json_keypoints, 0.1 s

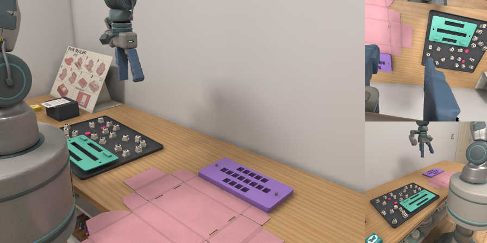R 420 112 1081, 0 0 -100, 0 100 0, 90. Base. Camera -66 -869 1371, 55 74 -38, 81 -59 2
{"arm": {"points": [420.5, 112.3, 1200.9, 420.2, 57.2, 1081.0, 420.1, 167.2, 1080.9]}, "base": [0.0, 0.0, 0.000]}

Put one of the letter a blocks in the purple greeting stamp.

{"arm": {"points": [420.4, 112.7, 1193.9, 420.2, 57.6, 1073.9, 420.1, 167.6, 1073.9]}, "base": [0.1, -0.2, 0.000]}
